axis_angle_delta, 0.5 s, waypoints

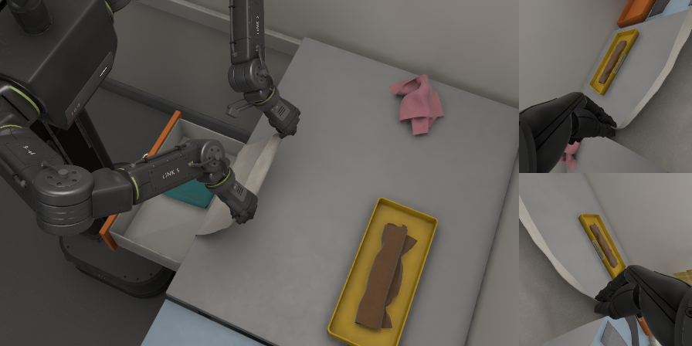R 555 -109 1038, -6 -27 -96, 99 14 -10, 0, tips 13 30 106, 20 41 105, 7 40 106, -9 36 47, -18 35 43. L 555 137 1037, -5 22 -97, -97 21 9, 0, tips 13 -35 106, 21 -42 106, 4 -41 107, -9 -36 47, -18 -35 43. Base. Camera 806 -534 2172, -20 42 -88, 91 41 -1

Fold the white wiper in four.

right position: 7.0 -0.1 -3.5; rotation: 0.14 -0.99 0.09 3.9; gripper: 0.1; thumb: 0.1 1.5 -0.5; index: -0.2 -0.5 -0.2; middle: -0.2 -0.7 -0.4; ring: 0.0 0.0 0.0; little: 0.1 -0.1 0.1
left position: 7.0 -0.1 -3.5; rotation: -0.24 -0.97 0.02 3.5; thumb: 0.1 -1.4 -0.4; index: -0.3 0.7 -0.3; middle: 0.0 0.8 -0.4; ring: 0.0 0.0 0.0; little: 0.0 0.0 0.0
base: 0.0 0.0 0.0
